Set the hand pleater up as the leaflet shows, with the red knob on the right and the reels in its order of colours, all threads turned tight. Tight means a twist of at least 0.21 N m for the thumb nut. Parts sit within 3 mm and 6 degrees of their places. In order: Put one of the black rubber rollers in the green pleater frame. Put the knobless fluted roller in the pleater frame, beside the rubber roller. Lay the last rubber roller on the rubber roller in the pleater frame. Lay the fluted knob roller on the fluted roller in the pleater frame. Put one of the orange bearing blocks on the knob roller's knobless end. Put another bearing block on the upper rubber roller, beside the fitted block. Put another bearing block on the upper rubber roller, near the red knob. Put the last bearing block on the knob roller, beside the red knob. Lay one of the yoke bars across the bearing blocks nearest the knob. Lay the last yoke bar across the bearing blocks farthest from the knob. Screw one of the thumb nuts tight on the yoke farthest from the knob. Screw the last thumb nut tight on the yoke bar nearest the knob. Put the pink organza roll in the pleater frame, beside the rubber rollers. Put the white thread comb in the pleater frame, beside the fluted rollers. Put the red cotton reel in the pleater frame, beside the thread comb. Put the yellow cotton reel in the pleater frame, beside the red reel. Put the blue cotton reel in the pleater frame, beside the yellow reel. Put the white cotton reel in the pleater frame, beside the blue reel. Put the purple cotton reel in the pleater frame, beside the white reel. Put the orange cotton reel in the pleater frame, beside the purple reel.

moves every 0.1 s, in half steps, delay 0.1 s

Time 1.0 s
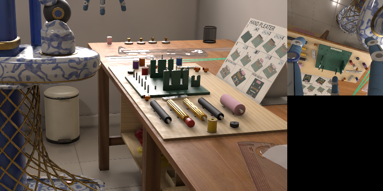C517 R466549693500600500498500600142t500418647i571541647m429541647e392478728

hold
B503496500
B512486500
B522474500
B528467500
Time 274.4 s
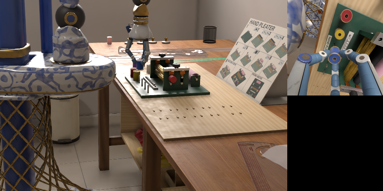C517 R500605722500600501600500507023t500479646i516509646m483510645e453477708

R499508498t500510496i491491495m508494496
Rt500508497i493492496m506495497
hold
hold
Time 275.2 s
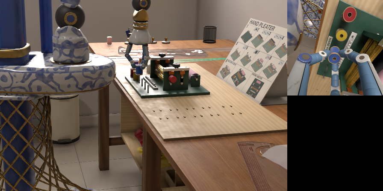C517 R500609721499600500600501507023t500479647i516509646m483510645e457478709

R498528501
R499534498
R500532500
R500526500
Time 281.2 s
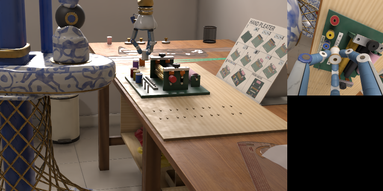C517 R504596725501600501600499509023t500480646i517509646m483510646e448476707

R491554431498502501500
R495546460
R498530482
R500514494
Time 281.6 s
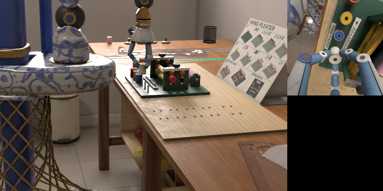C517 R503606711500600501600500507023t500480646i517509646m483510646e455478705

hold
hold
hold
R498502501499500496500
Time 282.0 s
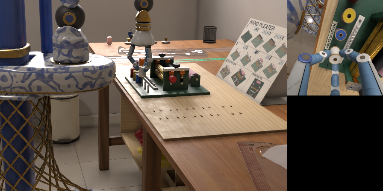C517 R503608710501600500600499507023t500480646i517509646m483510646e457478706

R496508501498500494500
R496514499498500494500
R500518500
R500528500
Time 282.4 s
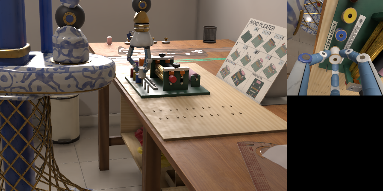C517 R502610710504600499600497507023t500480646i517509646m483510646e457478706

R500536500
R500534500
R500528500
R498516501
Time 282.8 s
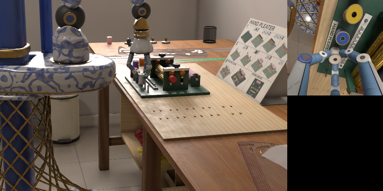C517 R502617710504600499600496508023t500480646i517509646m483510646e466481707

hold
hold
Ri486495494m513491493
hold
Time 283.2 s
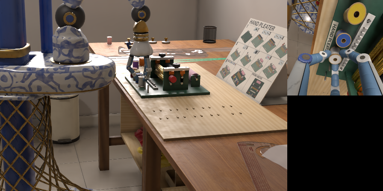C517 R502619710504600499600496507023t500481646i517509646m483510646e466482707

Rt500508497i490496495m510493495
Rt500503499i497498499m504498499
Rt500499500i501500500m500501500
Rt500499500i502500500m499501500
R502498499t500498500i502501500
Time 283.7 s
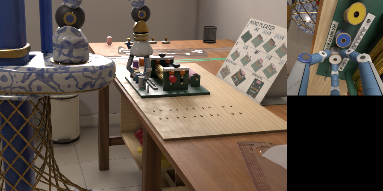C517 R502618710504600499600496507026t500479646i518510646m481511647e466482707

R500484500t500498500i502501500m499501500
R499468504500502500500t500494500i505503500m495503500
R498450524500506500500t500489500i510506500m490506500
R497442547501512502500
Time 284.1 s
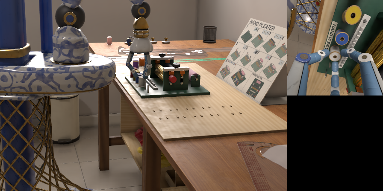C517 R502612712504600499600496506038t500473646i523513646m477513647e459479707

R492450577501516502500
R491464596501518502500
R491478609501518502500t500499500
R489486611501518502500
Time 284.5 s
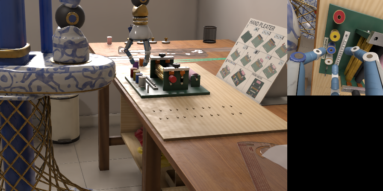C517 R501604727503600498600497495051t500467646i529516646m471517647e452477710

R490492613503518501500
R490496613503516501500
R490500613503516501500
R488504614503516501500
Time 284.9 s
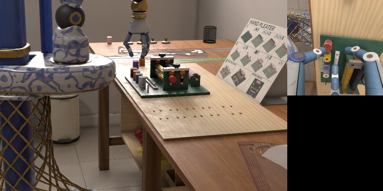C517 R498603751502600498598497483051t500466646i529517646m471517647e454478717

R488508614503516501500
R488512614503516501500
R490516613504518501500
R491522609504518501500
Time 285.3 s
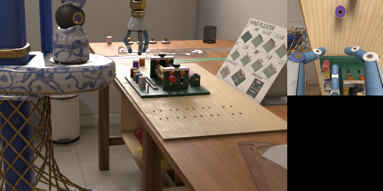C517 R496605777501600499595498469051t500466646i529517646m471517647e460484732

R491530603503518501500
R492536589503516501500
R495536559503512501500
R498532530502510499500
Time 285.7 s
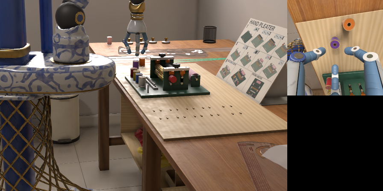C517 R494611795500600499591500459051t500466646i529517646m471517647e464492744

R501520510
hold
hold
hold
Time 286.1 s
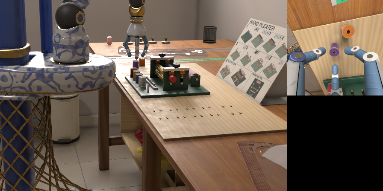C517 R494614796500600500590500456051t500466646i529517646m471517647e465494746

R498514501t500502500i498499500m503499500
R497528499t500504500i496498500m505497500
R497534499t500504500
R499530498502500499500t500504500i496498500m505497500
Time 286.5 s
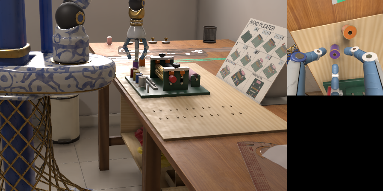C517 R494619796500600500590500456044t500470646i526515646m474515647e466496748

R499518498t500504500i496498500m505497500
R500506500t500504500i496498500m505497500
Rt500504500i496498500m505497500
Rt500504500i496498500m505497500
